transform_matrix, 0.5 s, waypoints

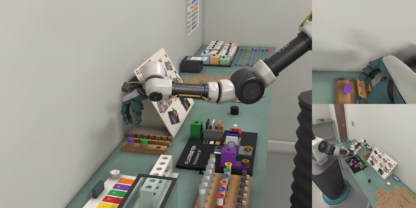R 619 -399 98, 0 0 -100, 44 -90 0, 31, tips 14 24 124, 24 70 125, 6 70 125, -10 40 66, -21 39 59. Base. Camera 871 993 670, -22 -91 -34, -97 24 -3
matrix: 0.896 0.445 -0.003 0.619 0.445 -0.896 0.000 -0.399 -0.002 -0.002 -1.000 0.098; gripper: 0.031; thumb: 0.014 0.024 0.124; index: 0.024 0.070 0.125; middle: 0.006 0.070 0.125; ring: -0.010 0.040 0.066; little: -0.021 0.039 0.059
base: 0.000 0.000 0.000

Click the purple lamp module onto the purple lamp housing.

matrix: 0.871 0.491 0.004 0.629 0.491 -0.871 0.002 -0.403 0.005 0.001 -1.000 0.083; thumb: 0.015 0.024 0.124; ring: -0.010 0.040 0.067; little: -0.022 0.040 0.058
